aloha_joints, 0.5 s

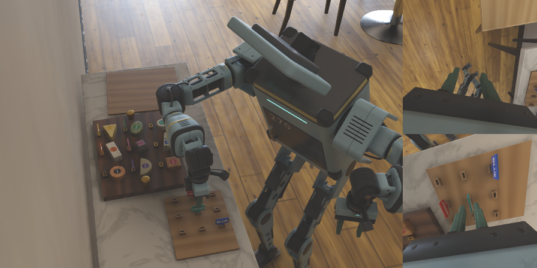R joints 108 20 -86 91 -96 92 -78, 512 -61 79, 0 -1 -100, 53 85 0, 19. L joints -27 92 67 132 102 -101 -98, 328 392 182, 0 0 -100, 59 -81 0, 48. Torso joints 427. Base. Camera 1306 750 1441, -52 -52 -68, -72 70 1
[-0.465, 1.606, 1.168, 2.310, 1.774, -1.761, -1.718, 0.44, 1.889, 0.352, -1.497, 1.581, -1.677, 1.613, -1.359, 0.17, 0.427, 0.000, 0.000, 0.000]

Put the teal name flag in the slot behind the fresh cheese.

[-0.466, 1.606, 1.168, 2.310, 1.774, -1.761, -1.718, 0.44, 1.849, 0.349, -1.522, 1.568, -1.715, 1.574, -1.368, 0.17, 0.427, 0.000, 0.000, 0.000]
